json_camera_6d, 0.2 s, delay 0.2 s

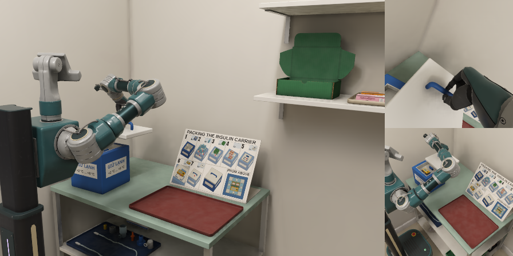R -342 -37 1742, -1 97 22, 52 -19 84, 3, tips 15 33 124, 16 58 126, 7 45 63, -11 43 56, -22 42 50. Base. Camera 677, 2 -98 -22
{"arm": {"position": [-0.342, -0.037, 1.742], "rotation": [-0.856, -0.124, 0.501, 0.516, -0.188, 0.836], "gripper": 0.003, "thumb": [0.015, 0.033, 0.124], "index": [0.016, 0.058, 0.126], "middle": [0.007, 0.045, 0.063], "ring": [-0.011, 0.043, 0.056], "little": [-0.022, 0.042, 0.050]}, "base": [0.000, 0.000, 0.000]}

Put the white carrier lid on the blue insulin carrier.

{"arm": {"position": [-0.427, -0.012, 1.711], "rotation": [-0.873, -0.116, 0.474, 0.488, -0.187, 0.853], "gripper": 0.000, "thumb": [0.016, 0.041, 0.122], "index": [0.017, 0.049, 0.123], "middle": [0.007, 0.045, 0.063], "ring": [-0.011, 0.044, 0.056], "little": [-0.022, 0.042, 0.050]}, "base": [0.000, 0.000, 0.000]}
